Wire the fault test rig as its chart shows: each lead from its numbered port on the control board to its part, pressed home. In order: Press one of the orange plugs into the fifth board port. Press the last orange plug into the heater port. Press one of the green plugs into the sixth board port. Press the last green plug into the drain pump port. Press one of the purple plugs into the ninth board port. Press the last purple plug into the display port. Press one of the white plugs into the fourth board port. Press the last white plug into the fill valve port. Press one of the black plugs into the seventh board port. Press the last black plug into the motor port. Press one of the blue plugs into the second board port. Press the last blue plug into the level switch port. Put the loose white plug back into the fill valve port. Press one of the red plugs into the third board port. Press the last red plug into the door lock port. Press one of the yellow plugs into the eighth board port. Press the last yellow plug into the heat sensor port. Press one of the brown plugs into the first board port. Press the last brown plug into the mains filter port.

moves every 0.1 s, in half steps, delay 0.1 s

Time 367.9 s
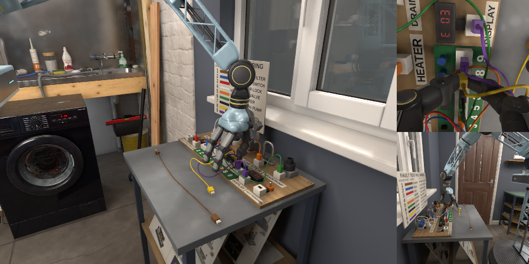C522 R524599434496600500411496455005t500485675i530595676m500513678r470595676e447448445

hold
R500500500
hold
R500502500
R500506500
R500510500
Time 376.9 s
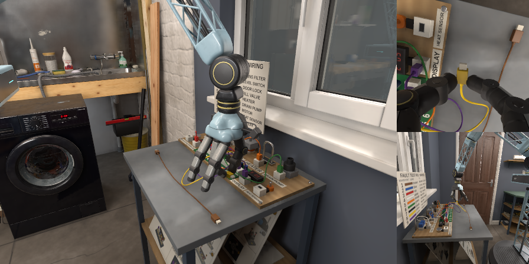C522 R515594403500600500415500447012t500480676i530606671m500515678r470606671e448436432

R526500492501538498500
R524502491500536500500
R526502492500536500500e508522506
R526502492498538499500e508522506
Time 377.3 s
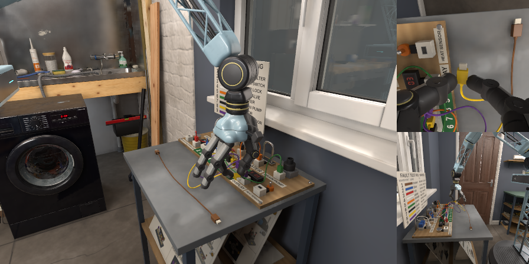C522 R521594401500600500404500472012t500480676i530606671m500515678r470606671e450441435

R527502490500538497500e507522508
R526502492501538498500e508526509
R529502491500538500500e510528507
R530506490500536500500
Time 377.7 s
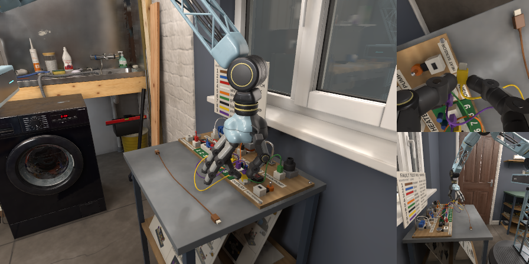C522 R526595399500600500400500500012t500480676i530606671m500515678r470606671e452447436

R534506488500534500500
R537510487500526500500
R540516487500514497500
R530516490
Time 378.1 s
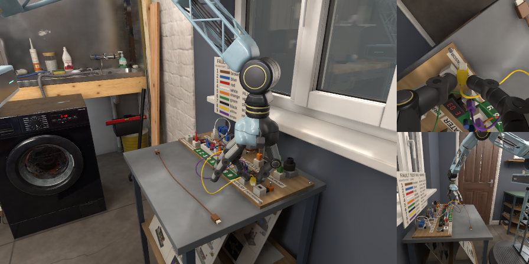C522 R534596397500600500402500522012t500480676i530606671m500515678r470606671e455454436

R515508494
R503500500500500500500
hold
R500500500
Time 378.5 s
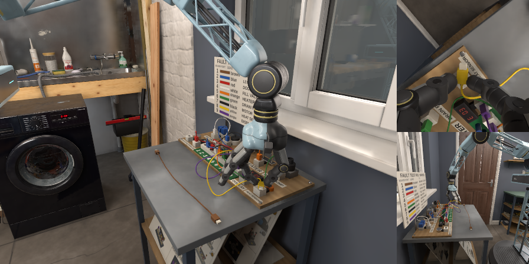C522 R537598396500600500403500523012t500480676i530606671m500515678r470606671e456456435

hold
R500506500
R500518500
R501526498
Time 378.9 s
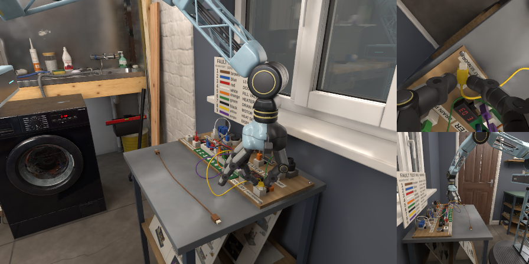C522 R537600396500600500403500523012t500480676i530606671m500515678r470606671e457457435

R501524498
R500520500
R500518500
R500518500
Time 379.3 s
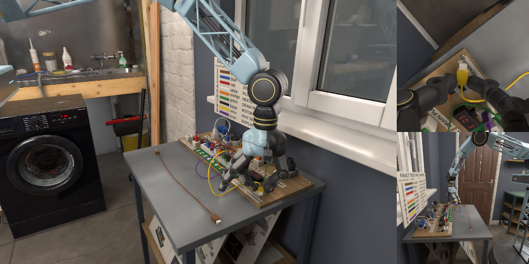C522 R537604396500600500403500523012t500480676i530606671m500515678r470606671e458460435

hold
R499494502502500501500
R499478502503498500500
R499472504507492500500
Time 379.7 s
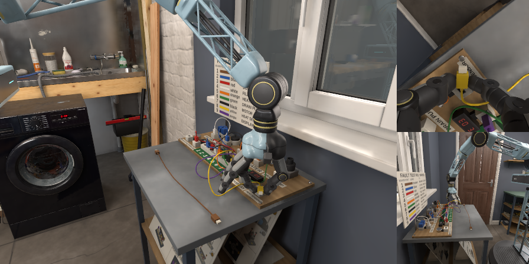C522 R537604396500600501403500523012t500480676i530606671m500515678r470606671e458459434

R496478509513486500500
R493490512519480502500
R494496515523476502500
R492498517525476504500
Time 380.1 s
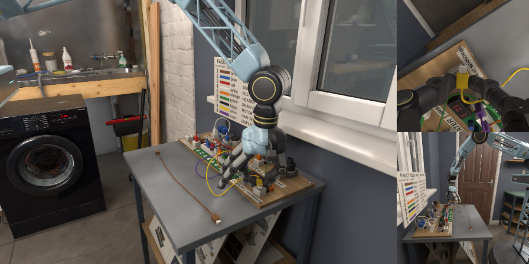C522 R536601399499599512400498509012t500480676i530606671m500515678r470606671e460453426

R492496517526476502500
R494498518526474502500
R494498515526474502500
R494500515526474502500
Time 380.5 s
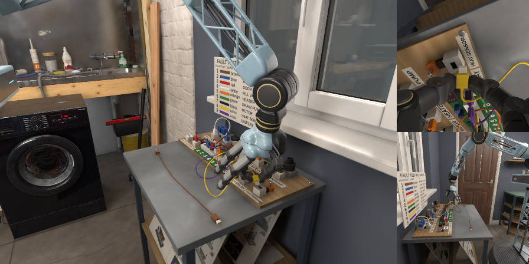C522 R535600403494595529401496490012t500480676i530606671m500515678r470606671e463452414

R495498516526474502500
R495502516526476502500
R495510516526478502500
R496520509526484502500
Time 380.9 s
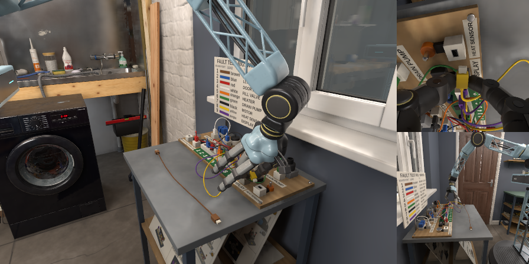C522 R533600407486589544404499472012t500480676i530606671m500515678r470606671e468456404

R498526503522492504500
R501526496515498504500
R503514492504500501500
R502502491496500499500
